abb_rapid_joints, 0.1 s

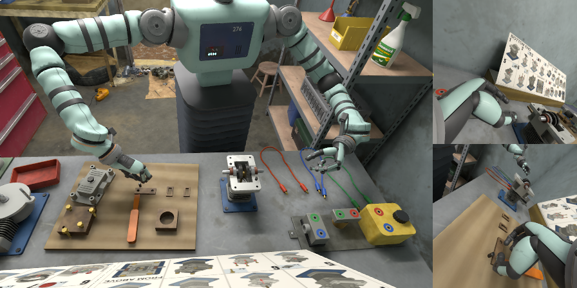R joints 37 93 -62 106 134 -36 -53, 400 -365 53, 0 1 -100, 52 85 1, 10, tips 14 24 91, 15 56 92, 6 37 62. L joints 34 43 -24 85 130 -50 24, 542 134 157, -20 -94 -26, -98 21 0, 12, tips 13 -22 104, 13 -56 105, 5 -37 62. Torso joints 258. Base. Camera 871 -292 678, -65 24 -72, 29 96 6
T_ROB_R: MoveAbsJ [37.4,92.5,-61.7,106.0,133.8,-36.5,-52.9], vmax, fine, tool0;
T_ROB_R: g_MoveTo 9.5;
T_ROB_R: Set_thumb [14.4,24.0,90.6];
T_ROB_R: Set_index [14.6,55.6,91.9];
T_ROB_R: Set_middle [5.6,36.6,62.2];
T_ROB_L: MoveAbsJ [33.6,43.2,-24.3,84.9,130.4,-50.4,23.8], vmax, fine, tool0;
T_ROB_L: g_MoveTo 11.6;
T_ROB_L: Set_thumb [12.7,-22.3,104.2];
T_ROB_L: Set_index [12.9,-56.4,105.3];
T_ROB_L: Set_middle [5.5,-36.6,62.4];
Set_torso [258.3];
Set_base [0.0,0.0,0.0];

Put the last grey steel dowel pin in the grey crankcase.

T_ROB_R: MoveAbsJ [38.8,91.9,-64.8,105.2,134.1,-34.8,-54.9], vmax, fine, tool0;
T_ROB_R: g_MoveTo 9.8;
T_ROB_R: Set_thumb [14.7,23.9,90.3];
T_ROB_R: Set_index [14.6,55.7,92.0];
T_ROB_R: Set_middle [5.6,36.4,61.5];
T_ROB_L: MoveAbsJ [33.6,43.3,-24.3,85.0,130.4,-50.4,23.9], vmax, fine, tool0;
T_ROB_L: g_MoveTo 11.9;
T_ROB_L: Set_thumb [12.9,-22.4,104.4];
T_ROB_L: Set_index [12.5,-56.0,105.1];
T_ROB_L: Set_middle [5.4,-36.6,62.6];
